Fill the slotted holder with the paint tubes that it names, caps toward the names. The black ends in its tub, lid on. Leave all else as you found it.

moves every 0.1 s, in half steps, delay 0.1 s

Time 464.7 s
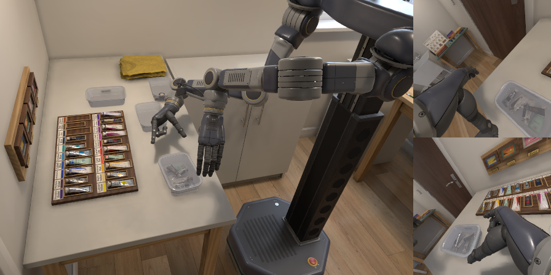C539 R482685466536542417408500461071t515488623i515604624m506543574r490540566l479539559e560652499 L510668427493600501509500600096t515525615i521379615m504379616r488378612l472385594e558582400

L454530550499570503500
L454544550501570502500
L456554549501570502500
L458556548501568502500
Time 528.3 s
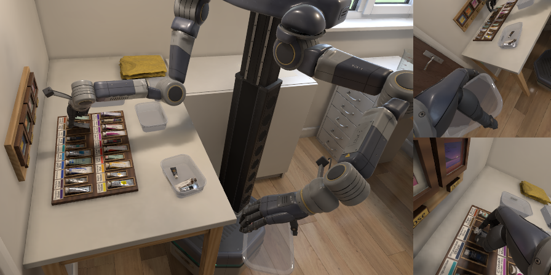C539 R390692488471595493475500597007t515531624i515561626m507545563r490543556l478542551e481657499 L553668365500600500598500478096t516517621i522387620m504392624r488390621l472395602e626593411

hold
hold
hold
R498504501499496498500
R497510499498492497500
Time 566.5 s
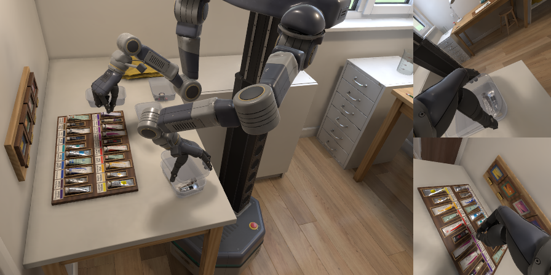C539 R429668480500600500432500427000t514539625i518550625m507543573r490540565l478539559e496667526 L504687425506599490411501454096t517517621i521387620m504392624r488390621l472396602e538603398

L500534500t495488502i500519506m500505501
L501538502t496490501i500517505m500505500
L501534502t496491501i500516505m500504500
L501528502t496492501r501509502
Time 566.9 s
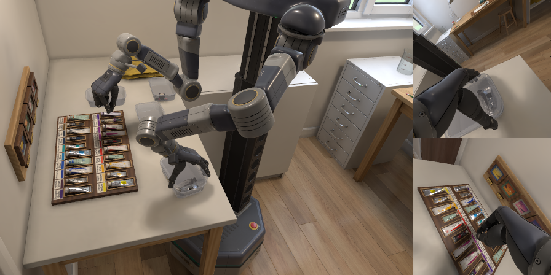C539 R429668480500600500432500427000t514539625i518550625m507543573r490540565l478539559e497667526 L503695425507599490411501455096t516517620i521388621m504393624r488391621l472396603e536608400

L503518501t496494501i500512504m500502500r501508502
L503508501
Lr500507502l499502501
L501504502t498495501i500509503m500501500r500505501l499501501
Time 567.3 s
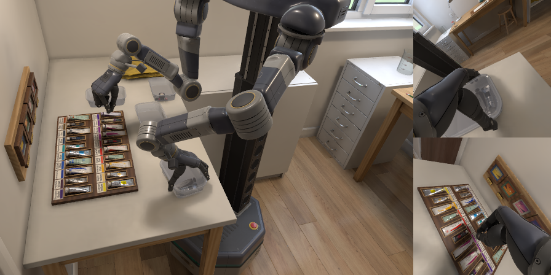C539 R429668480500600500432500427000t514539625i518550625m507543573r490540565l478539559e497667526 L503697425506599491411502455096t516518620i521388621m504393624r488391621l473396602e535609401

Lt499498500i500503501r500502501l499500500
Lt500501500i500499500m500499500r500499500l500499499
Lt500502499i500498499m500498499r500498499l500498499
Lt499503499i500497498m500496498r500497498l499496498
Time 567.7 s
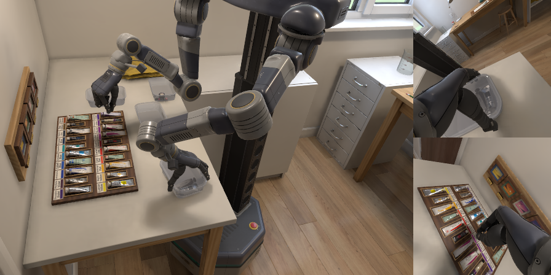C539 R429668480500600500432500427000t514539625i518550625m507543573r490540565l478539559e497667526 L503698425507599491411502455096t516520619i522386620m504392624r488390621l473395602e535610401

Lt505504498i500496497m500495497r500496497l499497498
L503502501t499504497i500496496m500492494r500495496l499490492
Li500498498m500493496r500493495l499490492
Lt497501499l499493494
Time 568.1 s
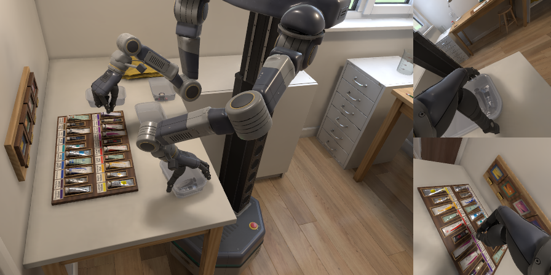C539 R429668480500600500432500427000t514539625i518550625m507543573r490540565l478539559e497667526 L503698425506599490411501455096t516524616i522382616m504384618r488384616l472385594e535610401

Lt499500500r500497498l499499499
Ll500501501
Ll500501501
hold
Ri500501500
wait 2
L501484502r500501500
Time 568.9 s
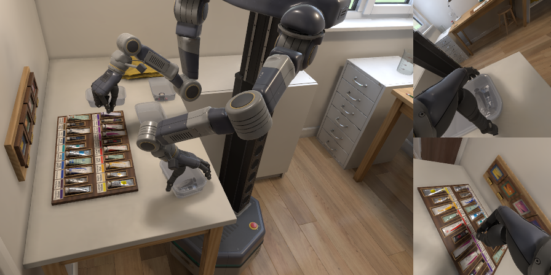C539 R429668480500600500432500427000t514539625i518550625m507543573r490540565l478539559e497667526 L503698425506599490411501455096t515525616i522382616m504382618r488381614l472384594e535610401

L501470502
L501462502
Ri499502500 L501462504
L490474521506498506500
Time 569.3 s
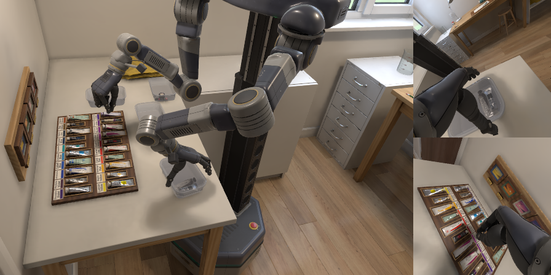C539 R429668480500600500432500427000t514539625i518550625m507543573r490540565l478539559e497667526 L503692425506599490411501455096t515524616i522382616m504382618r488382614l472384594e536606400

Ri500502500 L480490538513496508500
L481498540513496508500
L484500530510496508500
L492500517
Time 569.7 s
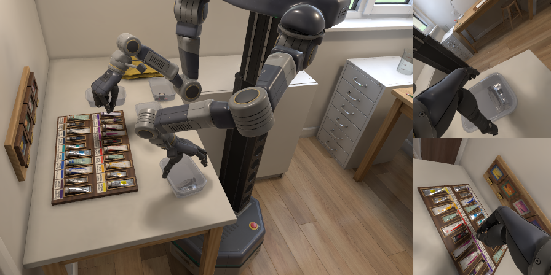C539 R429668480500600500432500427000t514539625i518550625m507543573r490540565l478539559e497667526 L498690433500600499412500452096t515524616i522382616m504382618r488382614l472384594e536607400

hold
hold
Lt500498501i499503502m500504503r500503502l500504503
Lt500489507i499510507m500512507r500511507l500511508
Lt500488507i500511507m500512507l500511508
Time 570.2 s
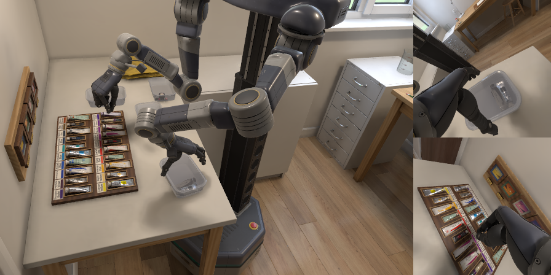C539 R429668480500600500432500427000t514539625i518550625m507543573r490540565l478539559e497667526 L498690433500600499412500452096t515524616i521383617m504383619r488382614l472385594e536607400

Li500513506m500512504r500511505l500511507
Lt500489503i500514503m500512501r500511502l500508505
Lt500488502m500511500r499511501
Li500506500m500505500r499505500l500504502
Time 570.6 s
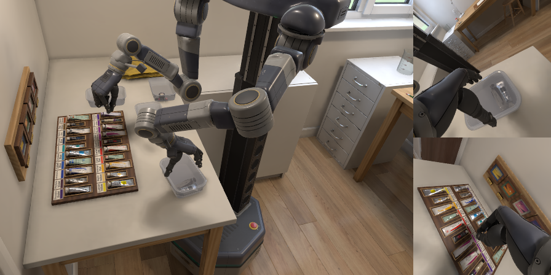C539 R429668480500600500432500427000t514539625i518550625m507543573r490540565l478539559e497667526 L498690433500600499412500452093t515509624i521401625m504401625r488399622l472400604e536607400

Lt500497500i500503500m500503500r500504500
Rt500503499 Lt500499500r500503500l500503501
Lt500494501i500504501m500503500
L501500502t500497500i500502500m500501500
L501506502t500493500i500504500m500502500
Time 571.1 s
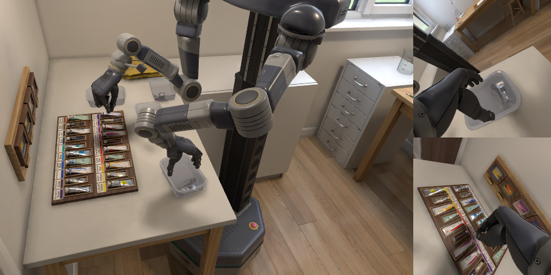C539 R429668480500600500432500427000t514539625i518550625m507543573r490540565l478539559e497667526 L498690433500600499412500452078t515500625i521407626m505406625r487405622l472405606e536607400

L501510502t500502499i500498499m499499500l501502501
L501512502i500498500
L501514502501500502500i500497500m500499500
L503516501t500502500l500499500
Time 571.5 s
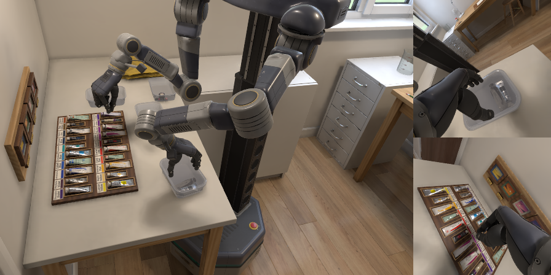C539 R429668480500600500432500427000t514539625i518550625m507543573r490540565l478539559e497667526 L498692434500600499412500452078t515499624i521407625m504406625r487405622l473406607e536608400

L503520501
L500526500l499498499
L500530500
Lt500501500m499498502
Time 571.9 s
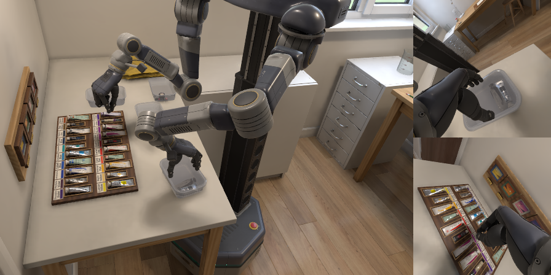C539 R429668480500600500432500427000t514539625i518550625m507543573r490540565l478539559e497667526 L498692434500600500412500452079t515500624i521406625m504407624r487405622l473405607e536608400

hold
Li500499500m499497502
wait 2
Lm499497503
L502526499t499502500m499496503
L502514499
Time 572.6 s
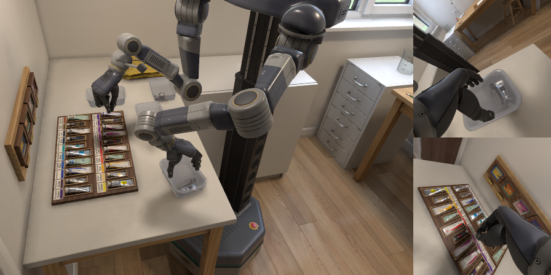C539 R429668480500600500432500427000t514539625i518550625m507543573r490540565l478539559e496667526 L498692434500600500412500452079t515500624i521406625m504407624r487405622l473407608e536609400

L502502499
L500492500t500502500
L504486502t500508500i500494500m499489501r500494500l499493497
L504488502t501514497i500486497m500482497r500488499l499486493
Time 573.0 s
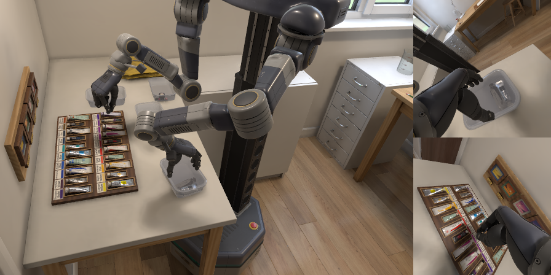C539 R429668480500600500432500427000t514539625i518550625m507543573r490540565l478539559e496667526 L498691433500600501412500452082t514502624i521405625m503404627r487405622l473407608e536608400

Lt501518493i500479492m501481492r500480494l500482489
L501498502t503518490i500482490m501484489r500480491l500483488
Lt500512492i500487492
Lt499506496i500494496r500493495
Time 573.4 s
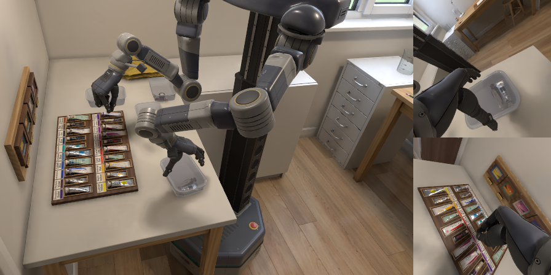C539 R429668480500600500432500427000t514539625i518550625m507543573r490540565l478539559e496667526 L498690433499600500412499452096t517524617i521383617m504382618r487383615l473389597e536607399

Ll499496497
Ll499496497
L502500503499500498500l499496496
L502504503492500496500
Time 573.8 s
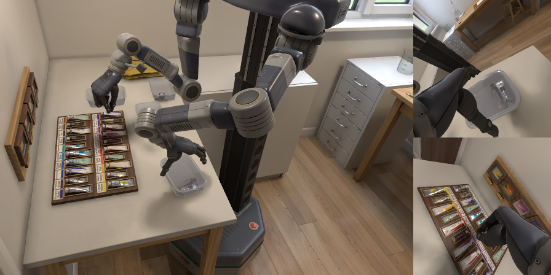C539 R429668480500600500432500427000t514539625i518550625m507543573r490540565l478539559e496667526 L498690433499600500412499452096t515527615i521379615m504379616r487379612l472384594e536607399

L499510503489500495500
L499522503489500495500
L501530502492500496500
L503532501
